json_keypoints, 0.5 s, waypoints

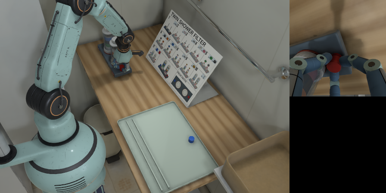R 299 -361 898, 19 4 -98, -72 69 -11, 18, tips 0 -20 146, 10 6 143, -19 3 146. Base. Camera -812 -106 1950, 63 -22 -75, -32 -95 1
{"arm": {"points": [276.3, -365.6, 1015.4, 312.7, -374.0, 899.8, 285.5, -347.9, 895.6], "thumb": [0.0, -20.3, 146.3], "index": [9.5, 5.9, 142.5], "middle": [-19.1, 3.3, 145.9]}, "base": [0.0, 0.0, 0.000]}

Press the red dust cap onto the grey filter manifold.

{"arm": {"points": [262.4, -367.2, 1014.5, 292.8, -370.0, 897.9, 276.6, -354.4, 895.5], "thumb": [0.0, 5.9, 131.7], "index": [-11.5, -6.5, 126.9], "middle": [14.4, -8.1, 123.7]}, "base": [-0.2, -0.1, 0.000]}
